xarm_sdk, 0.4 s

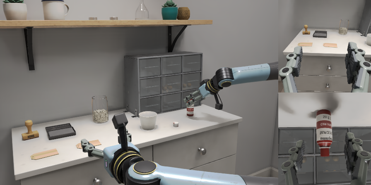R 444 -597 78, 60 -50 -63, 64 77 0, 74. L 609 73 152, 70 -71 0, -71 -70 0, 80. Camera 335 610 413, 30 -93 -23, -95 -30 -3
right.set_servo_cartesian([444.5, -596.9, 78.4, 179.9, 51.1, 140.2])
right.set_gripper_position(603)
left.set_servo_cartesian([608.8, 73.2, 151.8, 74.5, -89.9, 60.3])
left.set_gripper_position(652)

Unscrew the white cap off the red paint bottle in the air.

right.set_servo_cartesian([404.8, -564.3, 119.0, 180.1, 51.0, 140.3])
right.set_gripper_position(668)
left.set_servo_cartesian([608.9, 73.5, 151.7, 101.4, -89.9, 33.5])
